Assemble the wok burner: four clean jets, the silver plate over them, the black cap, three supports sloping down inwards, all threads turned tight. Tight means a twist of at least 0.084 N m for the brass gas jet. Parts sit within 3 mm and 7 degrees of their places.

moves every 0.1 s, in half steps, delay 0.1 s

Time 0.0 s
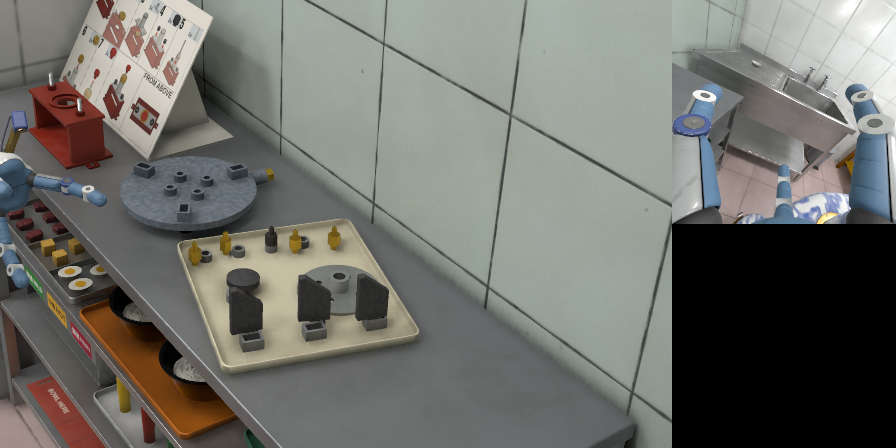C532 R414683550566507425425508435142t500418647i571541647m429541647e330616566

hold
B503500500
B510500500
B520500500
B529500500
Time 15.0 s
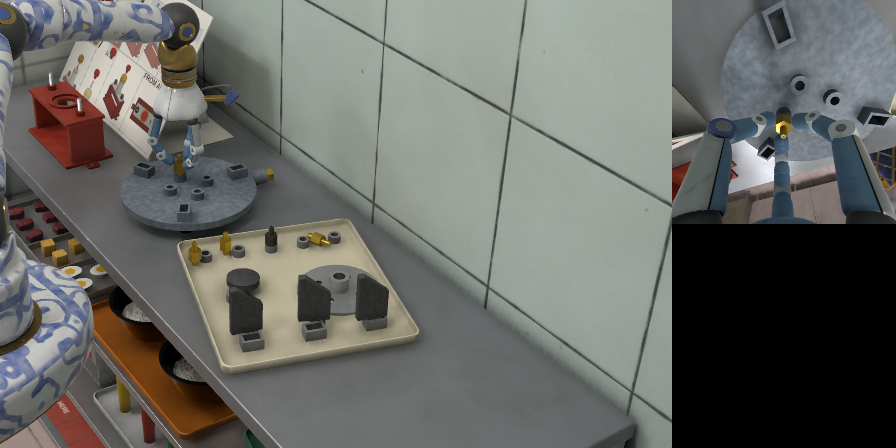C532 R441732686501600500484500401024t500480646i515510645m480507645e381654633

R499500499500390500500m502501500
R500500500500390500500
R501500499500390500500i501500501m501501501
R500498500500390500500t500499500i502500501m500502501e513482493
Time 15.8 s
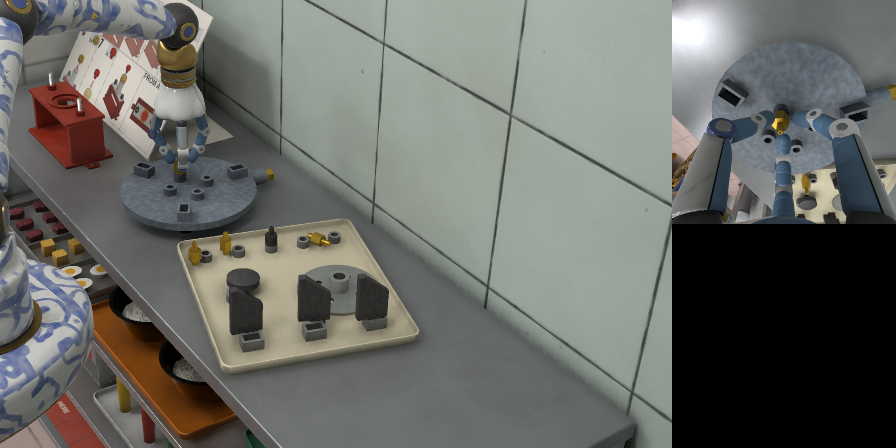C532 R441732686501600501599499488026t500479647i518510646m482510646e387646629

R499500499499390501500
R499500499500390500500
R500500500500392500500
R499498499500390500500
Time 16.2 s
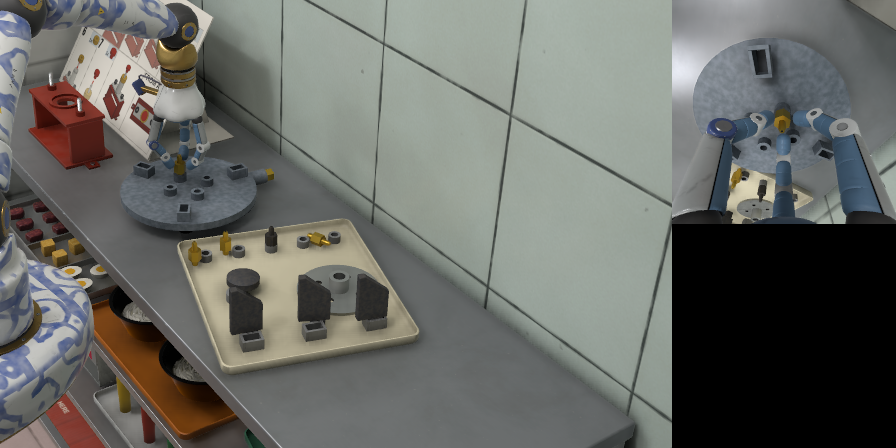C532 R441732686501600501583499556026t500479647i518510646m482510646e389644628

R500500500499390501500e517490491
R500500500499390501500
R499500501500392500500m499501501
R500498500500390500500
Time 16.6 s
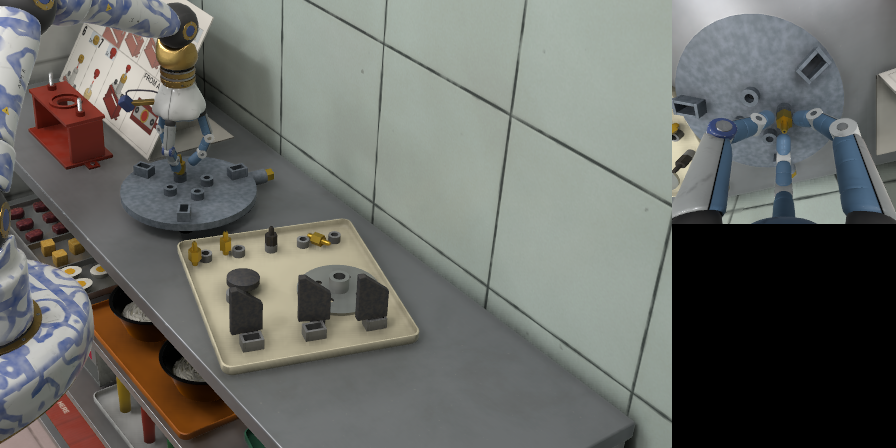C532 R441732686501600500517500598026t500479647i518510646m482510646e394641626

R499498499500390500500m500501500
R500500500500390500500e521490490
R499500499499390501500
R499500499499390501500
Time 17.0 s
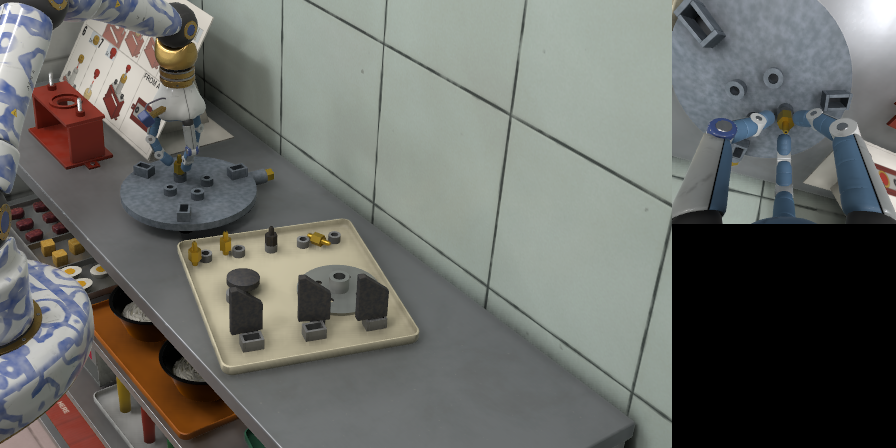C532 R441732686501600500433501575026t500479647i518510646m482511646e400638623

R500500500501390501500
R500498500501390501500e520494491
R499498501500390500500
R497500500500392500500
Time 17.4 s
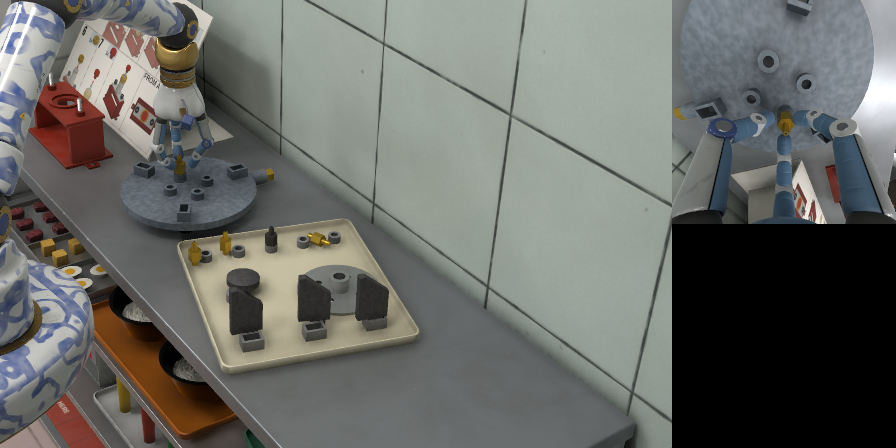C532 R441732686501600500401501514026t500479647i518510646m482511646e404637621

R499502499500396500500
R500502500501404501500t500503500i499500501m502499500
R500504500501424501500t500506500i497498501m504497500
R501508499500448500500i496498500
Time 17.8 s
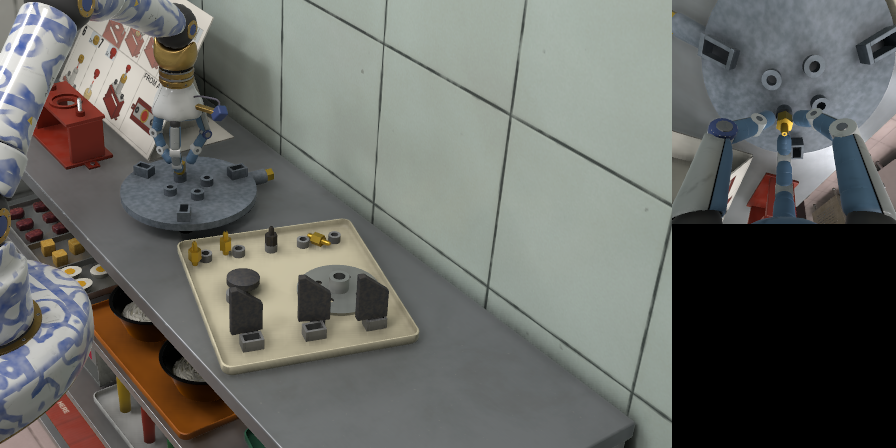C532 R441732686501600501420501440023t500482647i518510647m483510647e410636619

R500508500500470500500t500506500i495497500m504497500
R500506500500484500500t500506500i495497500m501500500
Rt500500499i498499500m499500500
Rt500508495i490494494m510494494
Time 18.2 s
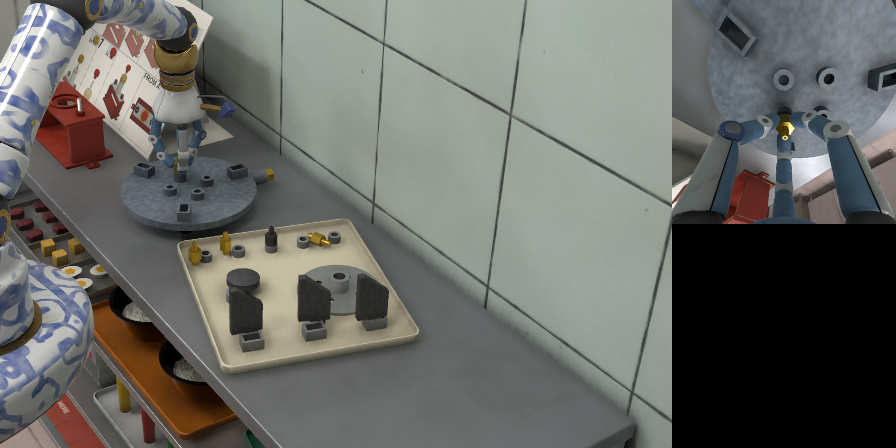C532 R441733686501600501430501428016t500486648i514508647m485509647e411636619

R499502499t500516491i481489487m521488487
hold
Ri483490489m519490489
Ri482490489
Rt500515492i482490488m519489489
R499498499i481489488m519489488
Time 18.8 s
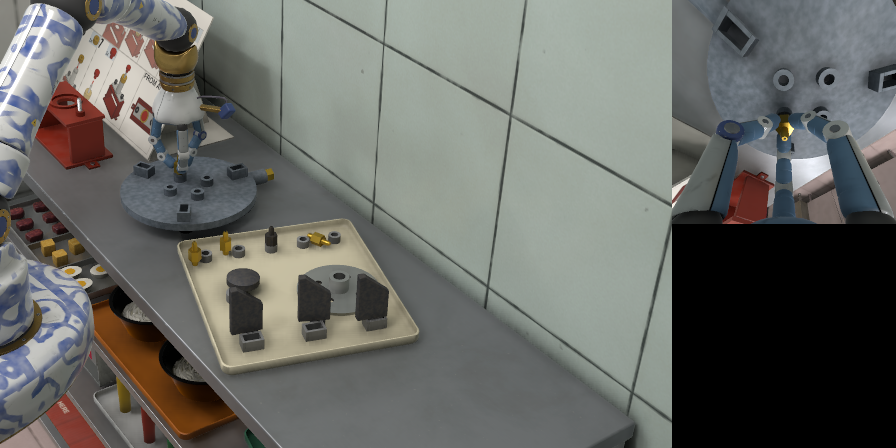C532 R441734686501600501430501429013t500487646i513507646m487507646e411636619

Rt500516492m520489488
Rt500517490i480488486m521488486
Rt500519489i477487484m524487484
Rt500520488i476486482m525486483
R499498499500514500500e490500504
R499498499500542500500
R499498499500570500500
R500498497500594500500
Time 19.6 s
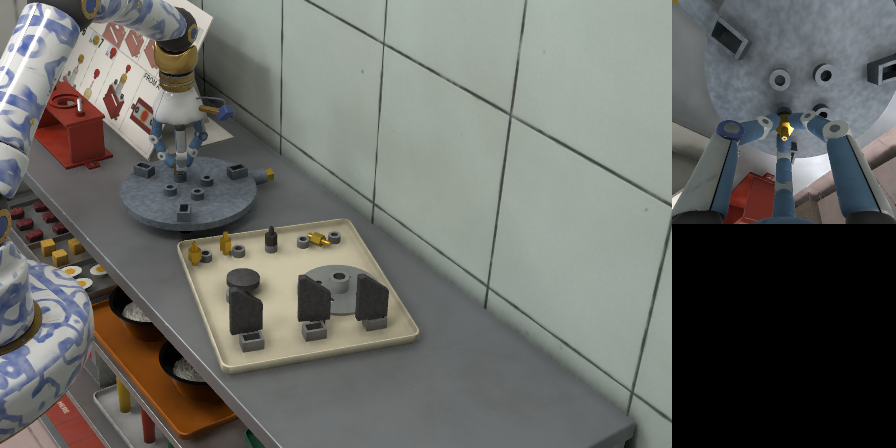C532 R441734686501600501421501439012t500487646i513507646m487507646e409636619

R500498500500606500500
R500498500499610499500e470506513
R500498500499610499500
R500498500500610500500
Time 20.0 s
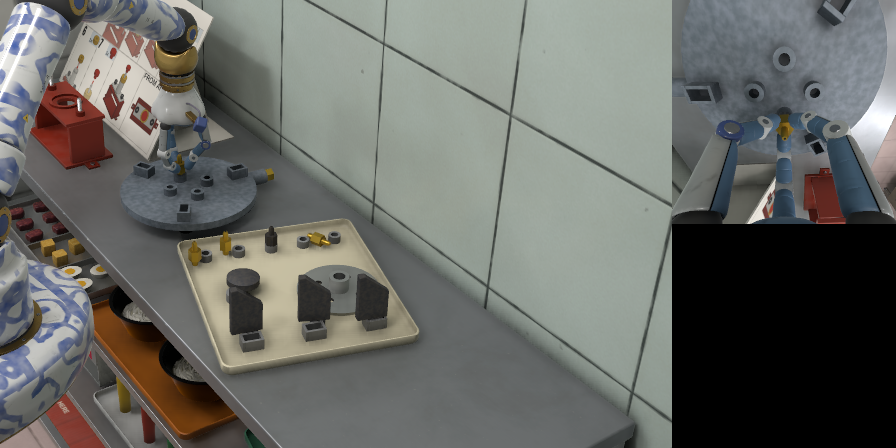C532 R441734686501600500400501507012t500487646i513507646m487507646e405637621

R501498499500610500500
R503498500500610500500e472510512
R503498500500610500500
R503498500500610500500
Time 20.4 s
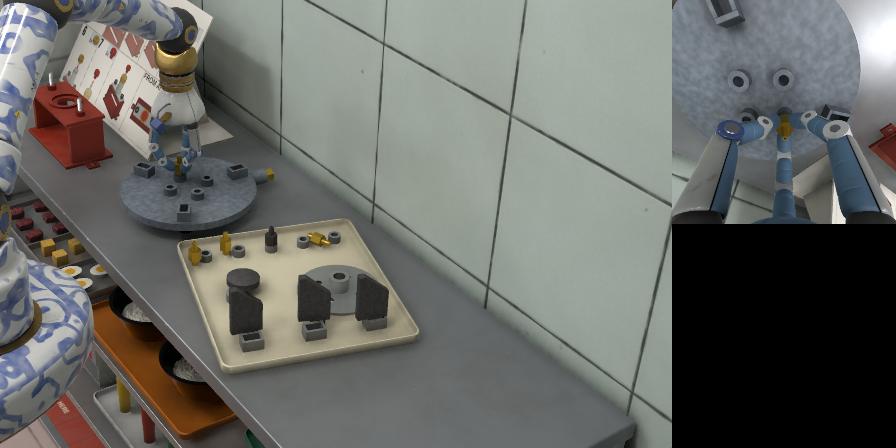C532 R441734686501600500444500583012t500487646i513507646m487508646e398639624

R503498500499610499500
R503498500499610499500
R504498501501610499500i474487482m523485484e475514512
R504498501501610499500
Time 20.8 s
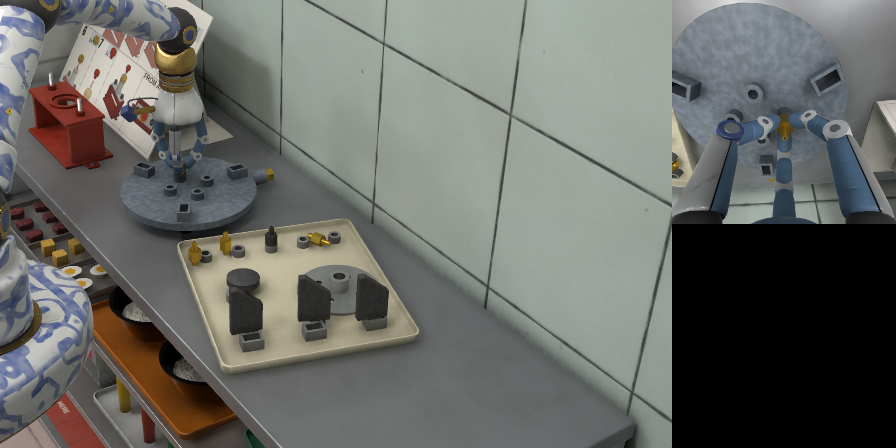C532 R440734686501600500511500599012t500487646i513507646m488508646e395641626

R506498500499612499500
R506498500500612500500
R506498500501610499500e478516512
R507498498500610497500
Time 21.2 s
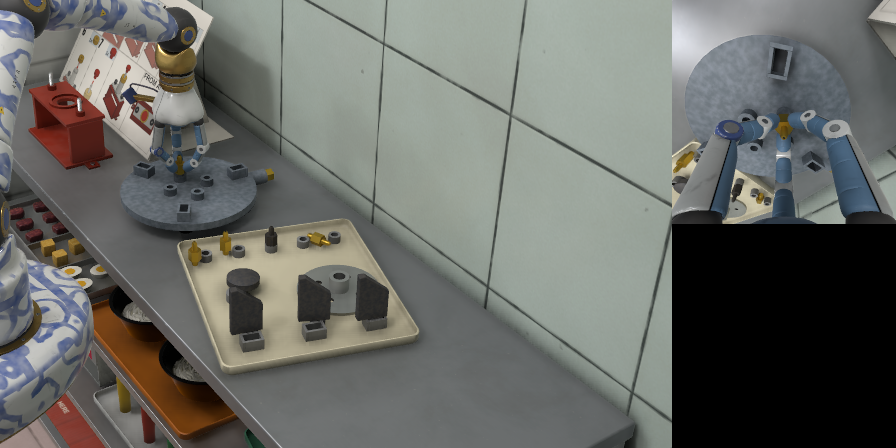C532 R440734686500600500580500560012t500486646i513506646m487507646e390644628

R507498498499610499500
R507498498501612499500
R507498498501610499500e480520509
R507498498501610499500i476489483
